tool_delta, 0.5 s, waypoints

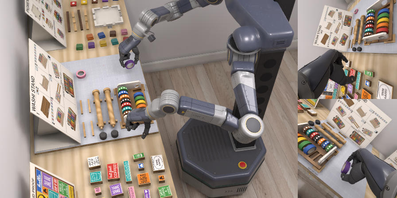R -115 1371 1368, 3 99 -13, -92 -2 -39, 25, tips 15 18 124, 15 74 125, 7 43 72, -10 40 64, -21 39 58. L -72 1314 934, -19 94 -29, 84 0 -55, 34, tips 15 -13 124, 15 -80 126, 6 -44 74, -10 -40 66, -21 -39 60. Base. Camera 1476, -1 77 64, 100 2 0

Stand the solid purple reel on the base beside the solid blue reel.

R623512527490482520484t501516497i501486497m500500494r500500496l501500496 L499501501500500500499t500500500i500499500m500500500r500500500l500500500 B500500500
